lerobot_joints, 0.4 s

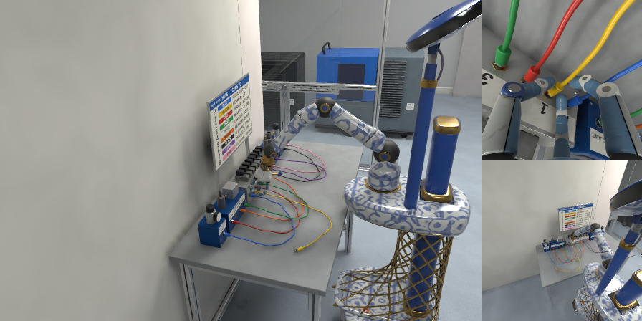R joints 4 50 19 89 -35 28 -63, 655 80 877, 32 0 -95, -14 99 -5, 25, tips 0 -20 146, 18 10 147, -18 11 147. Torso joints 570. Base. Camera 41 1687 1928, 36 -82 -45, -93 -36 -7
{"j1.pos": 3.9, "j2.pos": 49.6, "j3.pos": 18.5, "j4.pos": 89.2, "j5.pos": -35.2, "j6.pos": 28.2, "j7.pos": -63.2, "grip.pos": 18, "thumb_x.pos": 0.0, "thumb_y.pos": -20.4, "thumb_z.pos": 146.3, "index_x.pos": 17.8, "index_y.pos": 10.2, "index_z.pos": 146.7, "middle_x.pos": -18.1, "middle_y.pos": 10.6, "middle_z.pos": 147.1, "t1.pos": 570.0, "forward.pos": 0.0, "left.pos": 0.0, "turn_left.pos": 0.0}

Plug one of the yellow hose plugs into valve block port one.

{"j1.pos": 7.1, "j2.pos": 43.6, "j3.pos": 24.5, "j4.pos": 93.7, "j5.pos": -32.3, "j6.pos": 34.4, "j7.pos": -69.0, "grip.pos": 25, "thumb_x.pos": 0.0, "thumb_y.pos": -24.4, "thumb_z.pos": 146.3, "index_x.pos": 20.8, "index_y.pos": 12.2, "index_z.pos": 146.7, "middle_x.pos": -24.0, "middle_y.pos": 12.1, "middle_z.pos": 146.2, "t1.pos": 570.1, "forward.pos": -0.1, "left.pos": 0.0, "turn_left.pos": 0.0}
